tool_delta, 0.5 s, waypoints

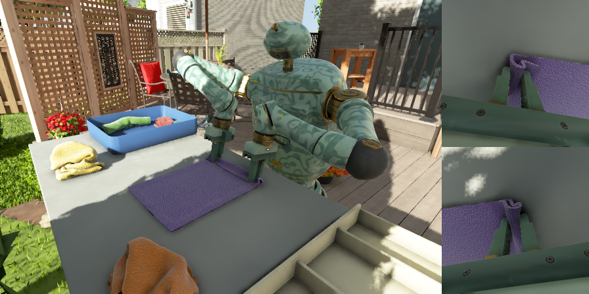R -14 415 870, -14 98 -11, 70 18 69, 16. L 112 415 724, -16 98 -9, -75 -18 -64, 17. Base. Camera 1232, 0 39 92, 100 -1 0

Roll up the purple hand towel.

R500495501503501500494 L500504501496500500493 B500500500
